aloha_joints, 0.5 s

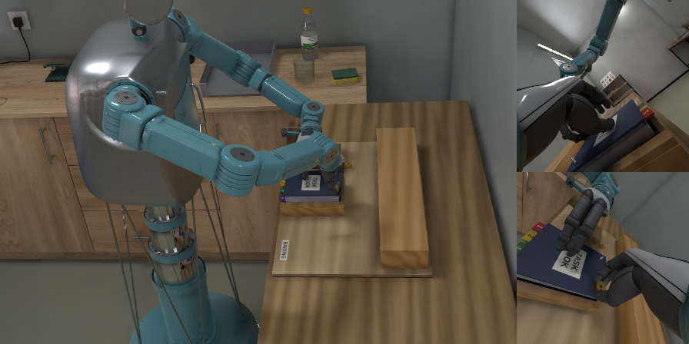R joints 76 25 -96 78 91 -39 -23, 505 -39 931, 0 -1 -100, 33 94 -1, 11, tips 8 33 123, 24 57 124, 6 62 125. L joints 41 30 -62 75 140 -50 -102, 421 8 941, 0 -71 -71, 0 71 -71, 20, tips 15 -30 124, 24 -65 126, 6 -65 125. Torso joints 400. Base. Camera 599 -1634 2138, -15 80 -58, 99 11 -10
[0.716, 0.529, -1.087, 1.317, 2.436, -0.880, -1.774, 0.21, 0.015, -0.030, 0.124, 0.024, -0.065, 0.126, 0.006, -0.065, 0.125, 1.329, 0.442, -1.679, 1.364, 1.591, -0.683, -0.408, 0.11, 0.008, 0.033, 0.123, 0.024, 0.057, 0.124, 0.006, 0.062, 0.125, 0.400, 0.000, 0.000, 0.000]

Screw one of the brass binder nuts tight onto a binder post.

[0.711, 0.524, -1.089, 1.303, 2.433, -0.883, -1.782, 0.38, 0.015, -0.014, 0.126, 0.023, -0.065, 0.126, 0.006, -0.064, 0.125, 1.356, 0.470, -1.746, 1.527, 1.087, -0.648, 0.386, 0.00, 0.021, 0.059, 0.113, 0.022, 0.048, 0.121, 0.005, 0.049, 0.119, 0.400, 0.000, 0.000, 0.000]
